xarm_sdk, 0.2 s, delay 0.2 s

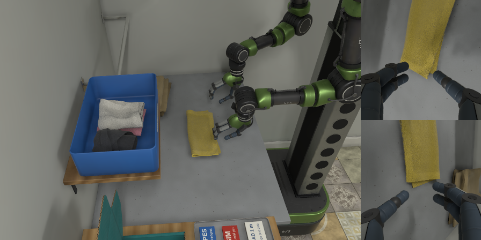R 388 -65 93, 61 13 -78, 79 1 61, 40, tips 0 -29 146, 12 28 147, -12 28 147. L 398 179 91, 55 -14 -83, -83 -18 -52, 42, tips 0 30 146, 12 -29 147, -12 -29 147. Base. Camera 574 1041 1001, -1 -73 -68, -100 4 -3
right.set_servo_cartesian([387.9, -64.9, 92.8, 142.0, -5.5, 94.9])
right.set_gripper_position(271)
right.move_thumb(0.0, -29.2, 145.6)
right.move_index(11.5, 28.2, 146.8)
right.move_middle(-11.5, 28.2, 146.7)
left.set_servo_cartesian([398.1, 178.9, 91.3, -147.8, -12.5, -85.3])
left.set_gripper_position(280)
left.move_thumb(0.0, 30.0, 145.6)
left.move_index(11.5, -28.8, 146.7)
left.move_middle(-11.5, -28.5, 147.0)
base.move(0.0, 0.0, 0.0)

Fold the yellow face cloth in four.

right.set_servo_cartesian([379.2, -87.9, 92.2, 139.7, -4.4, 94.3])
right.set_gripper_position(272)
right.move_thumb(0.0, -29.0, 145.6)
right.move_index(11.5, 27.5, 146.7)
right.move_middle(-11.5, 28.3, 146.6)
left.set_servo_cartesian([406.6, 182.3, 90.4, -153.6, -15.0, -72.0])
left.set_gripper_position(292)
left.move_thumb(0.0, 30.5, 145.6)
left.move_index(11.5, -29.4, 146.7)
left.move_middle(-11.5, -29.1, 147.0)
